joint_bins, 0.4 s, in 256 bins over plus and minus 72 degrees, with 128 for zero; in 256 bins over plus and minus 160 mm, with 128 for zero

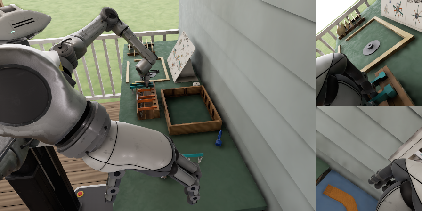R joints 5 97 44 112 99 -99 28, 444 -530 547, 0 0 -100, 100 0 0, 104, tips 9 -10 133, 25 112 135, 7 113 135, -11 113 131. L joints 86 83 -121 102 -119 73 -41, 469 565 81, 0 7 -100, 1 -100 -7, 2, tips 17 -40 135, 26 -59 136, 7 -59 135, -11 -43 70. Torso joints 772. Base. Camera 451 -730 852, 6 80 -59, 99 -10 -4

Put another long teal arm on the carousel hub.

128 128 128 128 128 128 128 255 128 128 128 128 128 128 128 128 128 128 128 128 141 141 131 138 130 138 114 0 128 125 127 128 129 127 128 129 127 128 128 125 128 128 128 128
